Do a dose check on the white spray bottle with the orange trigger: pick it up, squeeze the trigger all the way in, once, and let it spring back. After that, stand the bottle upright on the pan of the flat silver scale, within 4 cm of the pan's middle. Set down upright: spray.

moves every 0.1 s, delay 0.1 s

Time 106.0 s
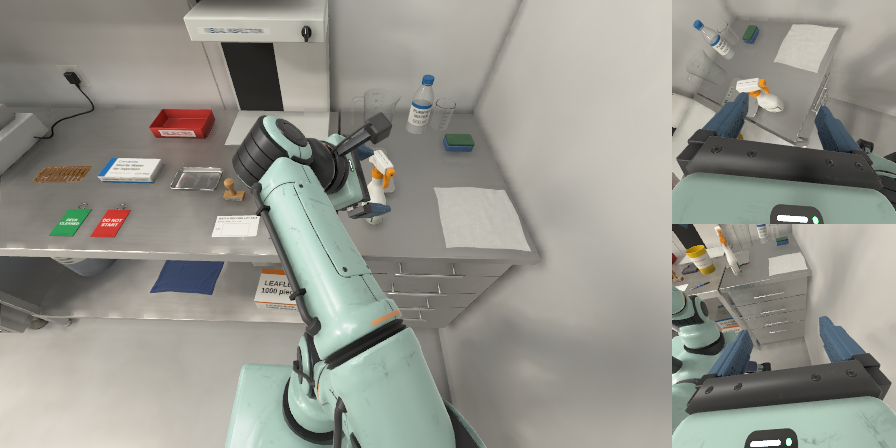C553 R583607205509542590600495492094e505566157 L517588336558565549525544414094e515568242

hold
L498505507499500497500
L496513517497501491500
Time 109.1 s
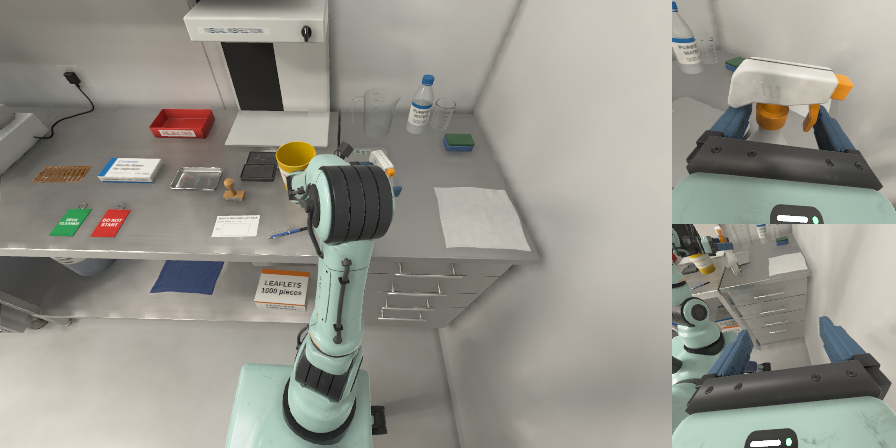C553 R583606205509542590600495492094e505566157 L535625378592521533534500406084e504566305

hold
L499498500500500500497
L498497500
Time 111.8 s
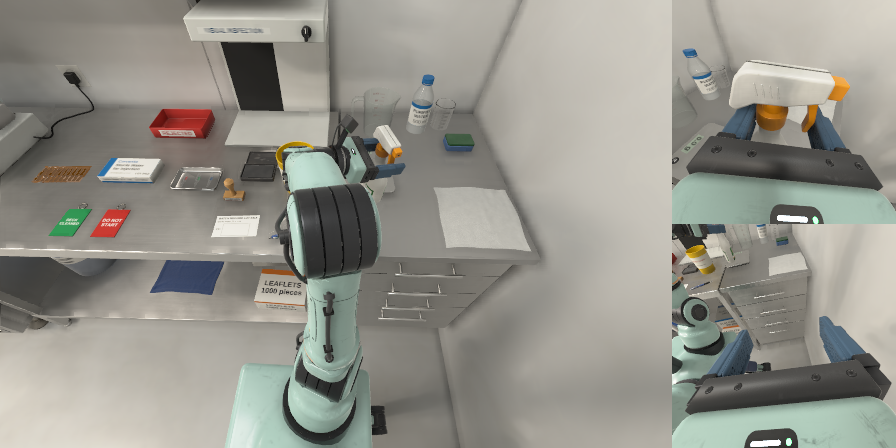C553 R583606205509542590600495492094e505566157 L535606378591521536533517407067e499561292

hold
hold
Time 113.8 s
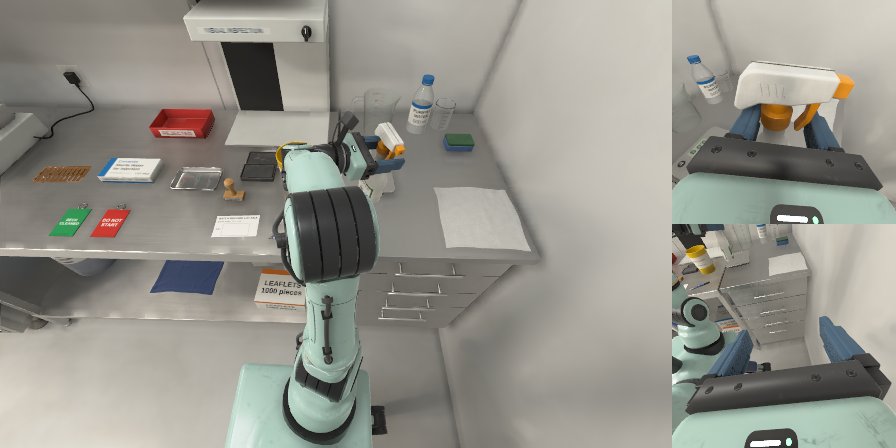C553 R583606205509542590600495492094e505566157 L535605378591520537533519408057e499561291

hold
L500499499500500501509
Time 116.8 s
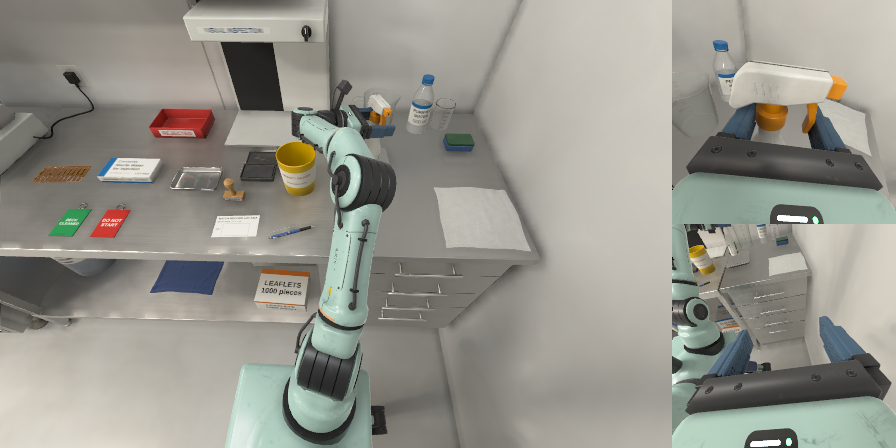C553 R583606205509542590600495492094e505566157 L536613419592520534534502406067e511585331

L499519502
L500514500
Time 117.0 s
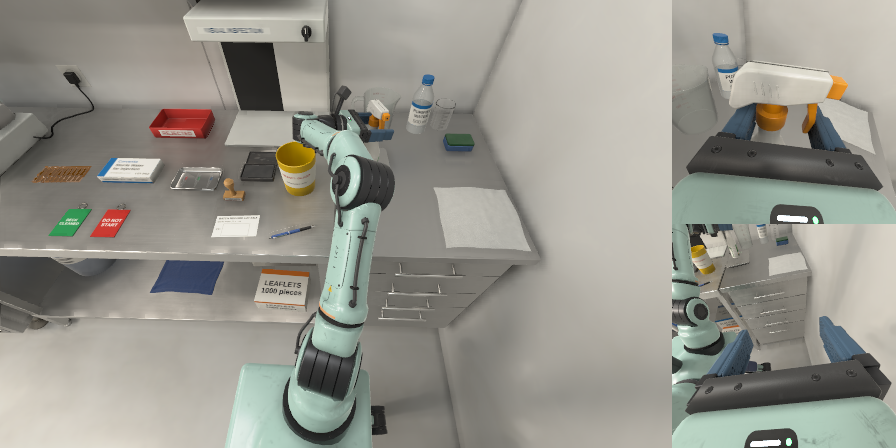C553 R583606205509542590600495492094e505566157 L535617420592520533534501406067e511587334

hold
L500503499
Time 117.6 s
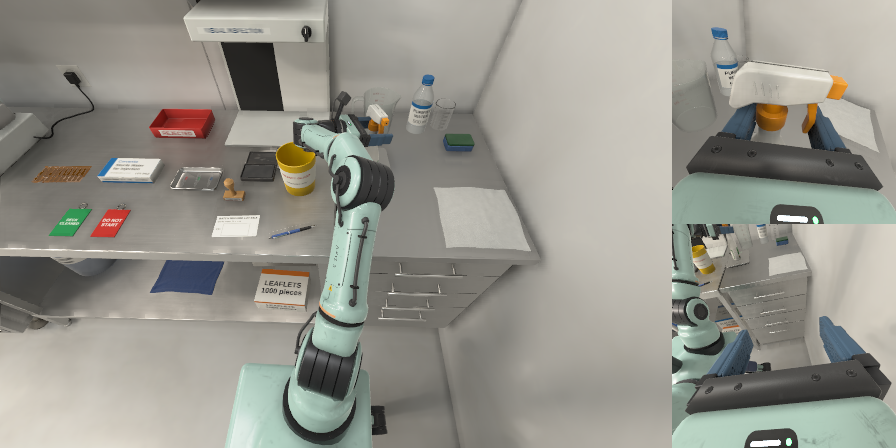C553 R583607205509542590600495492094e505566157 L535620420592520533534502406067e512589335

L500506500
hold
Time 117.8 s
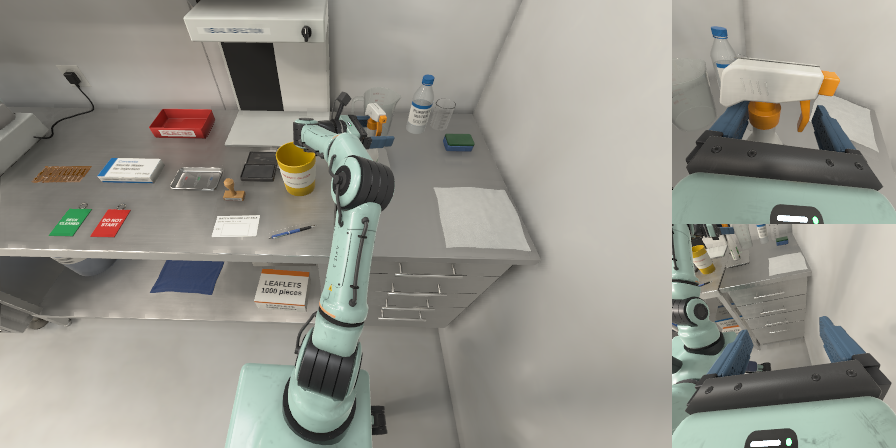C553 R583607205509542590600495492094e505566157 L535620420592520533534502406087e512589335

L499503500
L491500497
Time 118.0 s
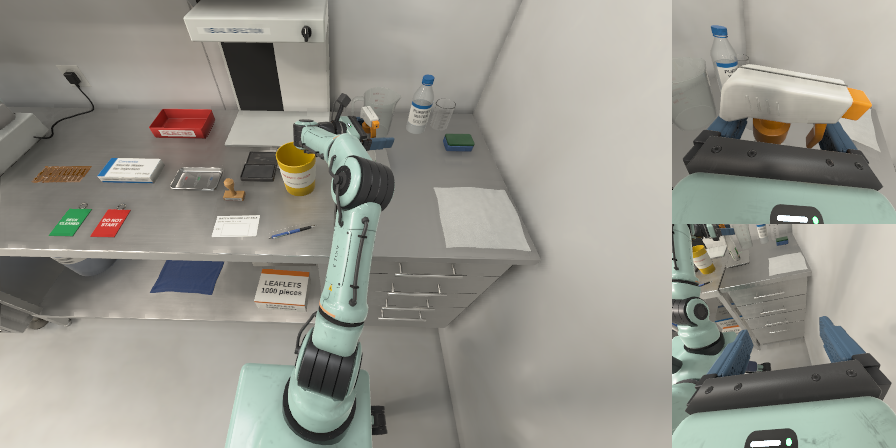C553 R583607205509542590600495492094e505566157 L535621420592520533534502406087e512589335

L481497493
L467493488
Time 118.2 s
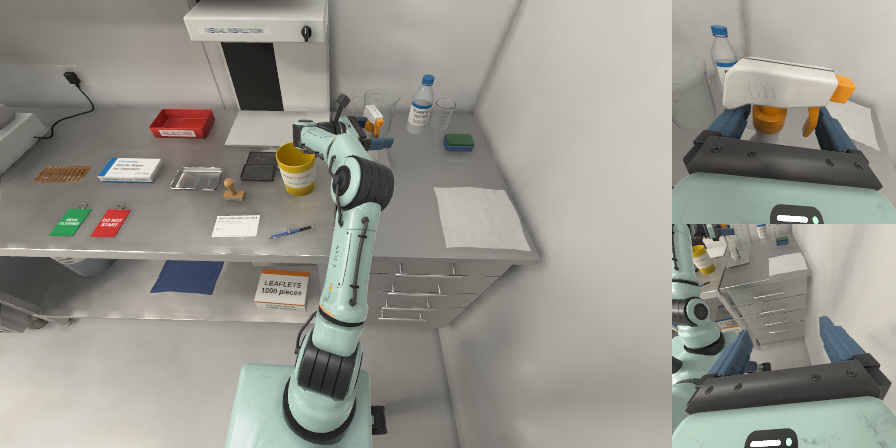C553 R583607205509542590600496492094e505566157 L534621420592520533534502406087e512589335

L456490484
L450489482
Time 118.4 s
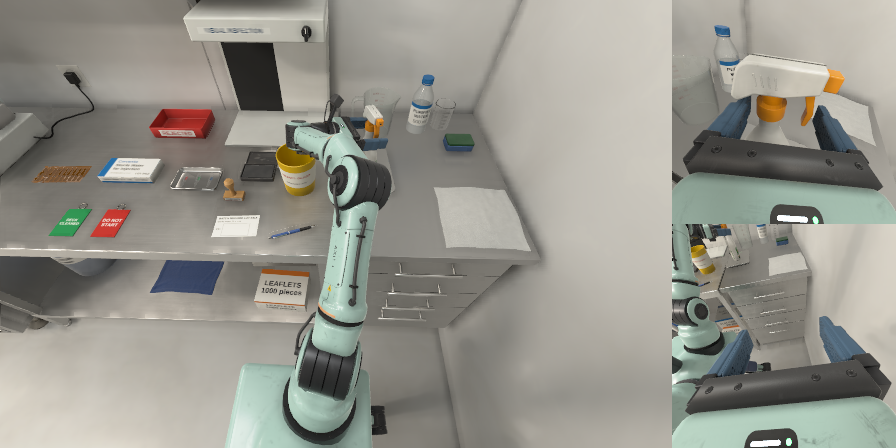C553 R583607205509542590600495492094e505566157 L529620418592520533534502406087e510588335

L449489481
L455490483e481496499
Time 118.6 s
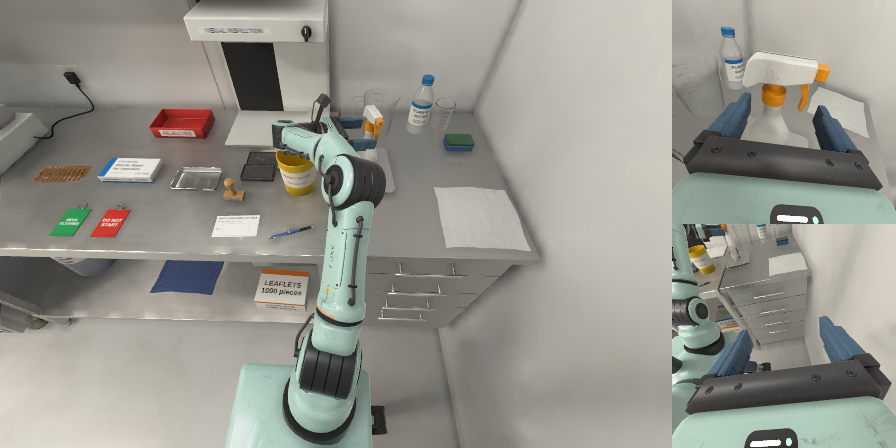C553 R583607205509542590600495492094e505566157 L521618415592520534534502406087e508588335

L463492486e481496498
L476494491
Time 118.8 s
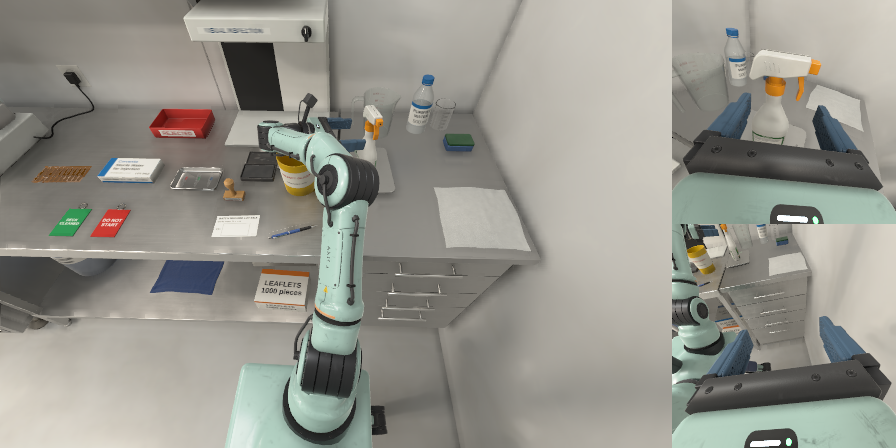C553 R583606205509542590600495492094e505566157 L514617412592520534534502406087e505587335

hold
hold
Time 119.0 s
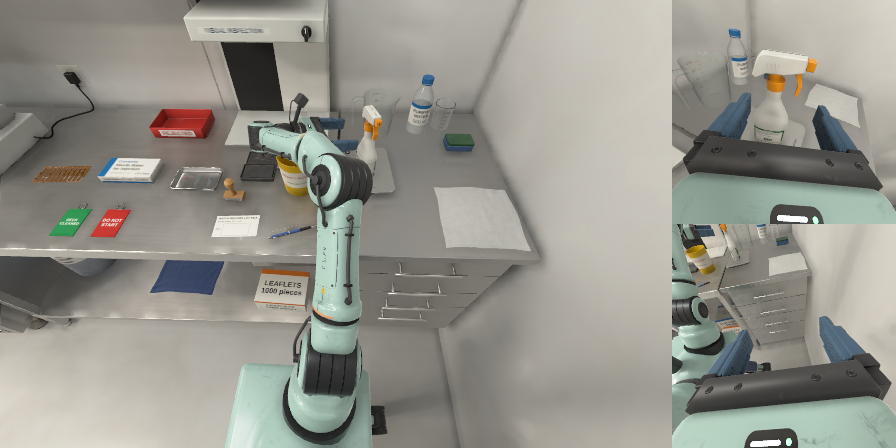C553 R583607205509542590600495492094e505566157 L509615411592520534534502406087e502586335

hold
hold
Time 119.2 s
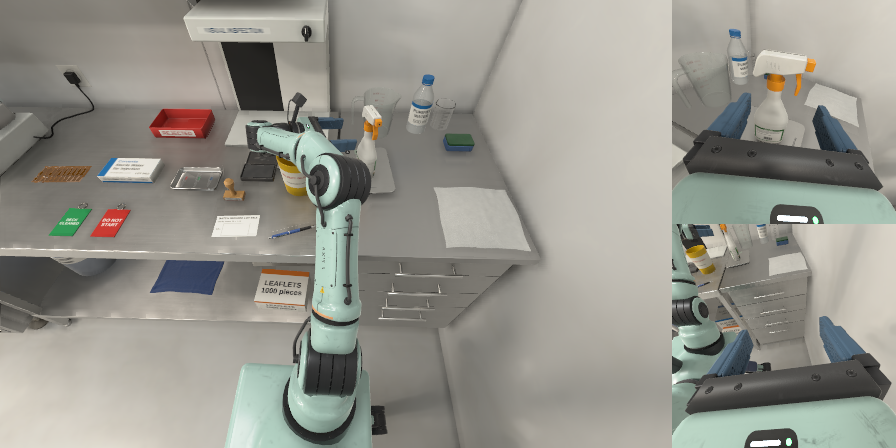C553 R583606205509542590600496492094e505566157 L509615411592520533534502406087e501586335

hold
hold
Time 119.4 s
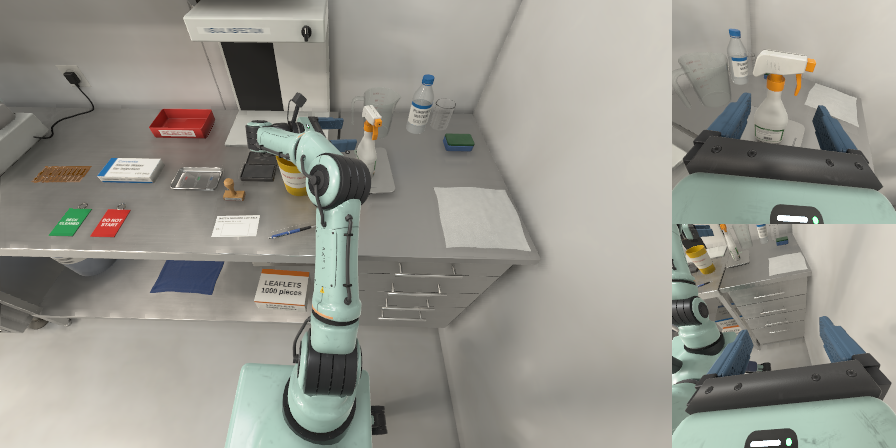C553 R583606205509542590600495492094e505566157 L509615411592520533534502406087e501586335

hold
hold
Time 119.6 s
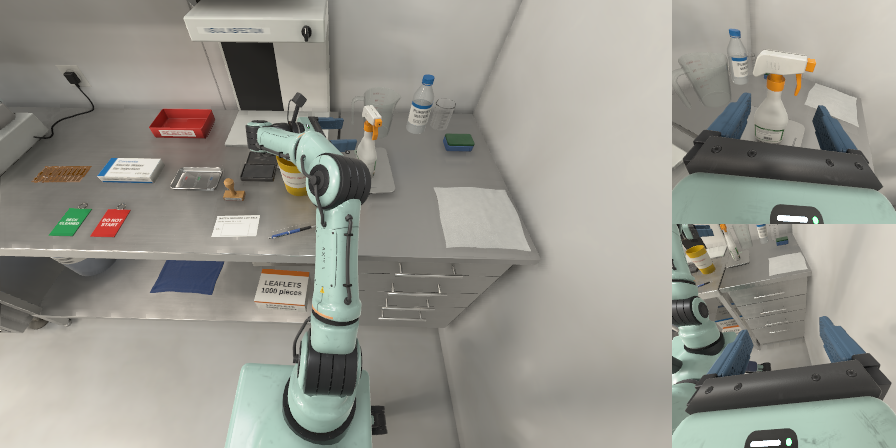C553 R583606205509542590600495492094e505566157 L509615411592520533534502406087e501586335

hold
hold
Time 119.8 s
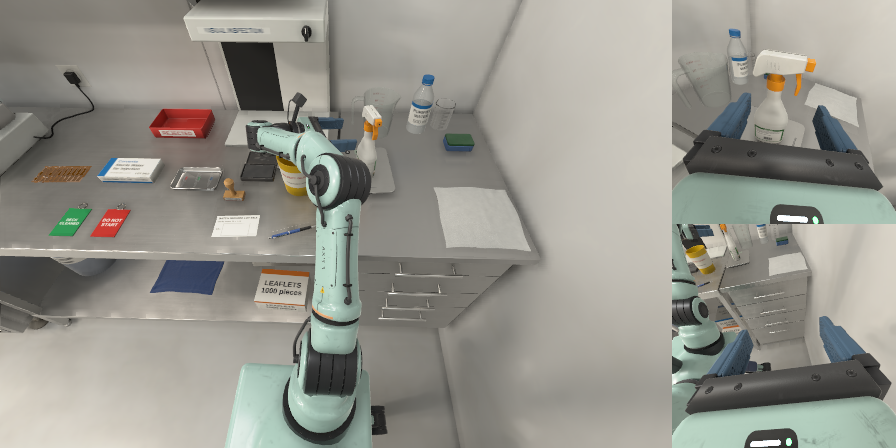C553 R583606205509542590600495492094e505566157 L509615411592520533534502406087e501586335

hold
hold
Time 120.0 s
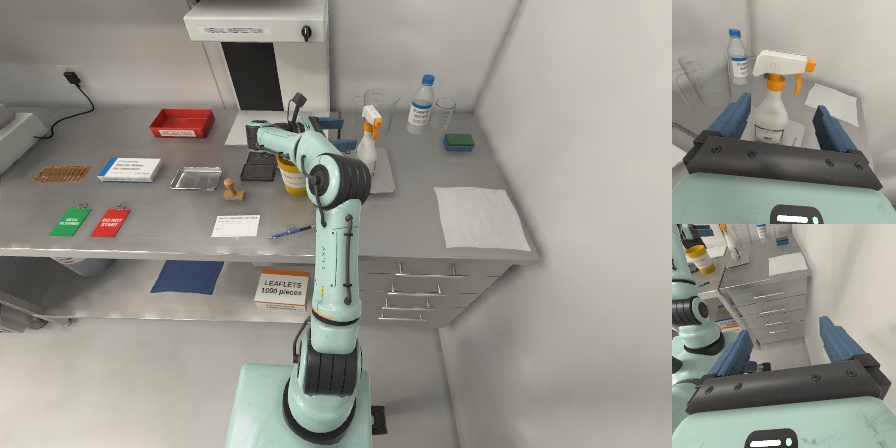C553 R583606205509542590600495492094e505566157 L509615411592520533534502406087e501586335

hold
hold
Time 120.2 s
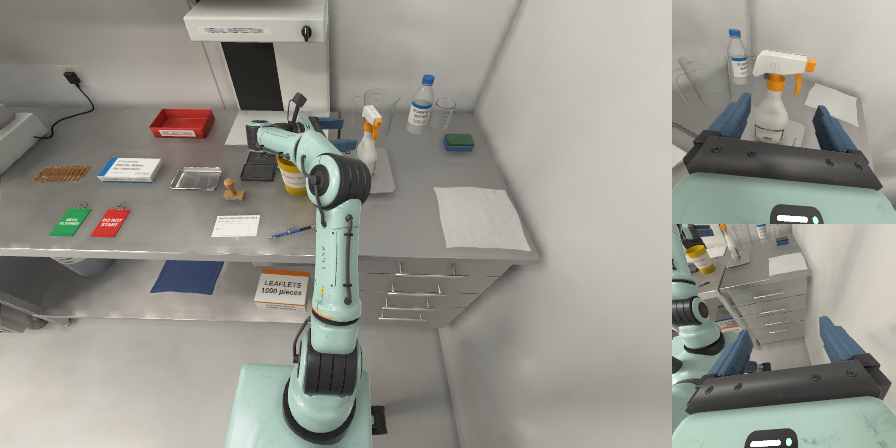C553 R583606205509542590600495492094e505566157 L509615411592520533534502406087e501586335

done
